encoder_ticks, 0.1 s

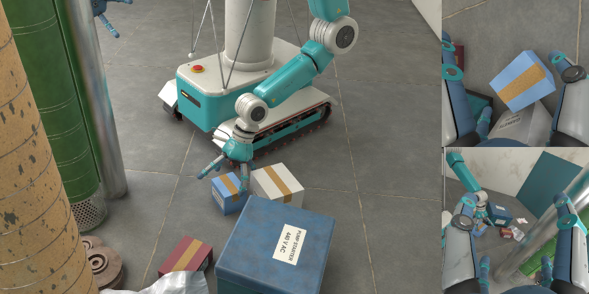R joints 24 26 -4 107 108 -76 26, 422 -121 460, -3 100 -7, 97 1 -24, 126, tips 0 -73 123, 72 0 123, 0 72 123, -72 0 123. L joints 0 10 -7 90 -2 -42 94, 321 311 91, 37 5 -93, -14 -98 -10, 117, tips 0 65 123, 96 0 108, 0 -65 123, -96 0 108. Torso joints 26. Camera 824 950 840, -47 -63 -61, -80 60 0
2323,2346,2007,3260,3272,1188,2346,126,0,-73,123,72,0,123,0,72,123,-72,0,123,2047,2160,1964,3072,2023,1569,3119,117,0,65,123,96,0,108,0,-65,123,-96,0,108,26

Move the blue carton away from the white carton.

2323,2346,2007,3260,3272,1188,2346,126,0,-73,123,72,0,123,0,72,123,-72,0,123,2049,2160,1964,3068,2023,1571,3119,108,0,59,123,96,0,109,0,-61,123,-96,0,109,26
